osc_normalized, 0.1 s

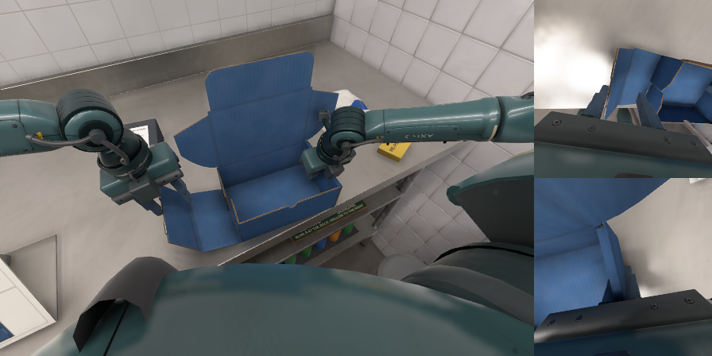R 419 -308 19, 29 -2 -96, -3 -100 1, 9. L 413 28 109, 0 -19 -98, -1 -98 19, 50. Base. Head -24 51. Camera 98 -30 509, 57 -26 -78, -41 -91 0

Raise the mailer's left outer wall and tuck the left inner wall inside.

[0.000, 0.000, 0.000, 0.000, 0.000, 0.000, 1.00, -0.001, -0.096, 0.079, -0.045, -0.004, -0.002, 0.10, 0.000, 0.000, 0.000, 0.000, 0.000]
